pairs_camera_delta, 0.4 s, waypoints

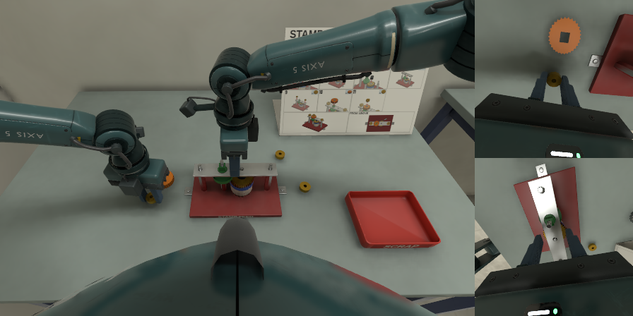R -6 8 504, 0 64 76, -1 -76 64, 46. L -205 92 543, 0 65 76, 99 8 -7, 27. Base. Head 0 50. Camera 511, 0 -64 -76

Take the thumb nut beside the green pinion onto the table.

R: position x=+1 y=+13 z=+13 rotation rx=+0.3 ry=-0.4 rz=-0.3 | L: position x=+0 y=+11 z=+14 rotation rx=+0.0 ry=-0.2 rz=-0.3 grip=-10 | base forward=+0 left=+0 turn_left=+0.0 | head pan=-0.5 tilt=-0.4
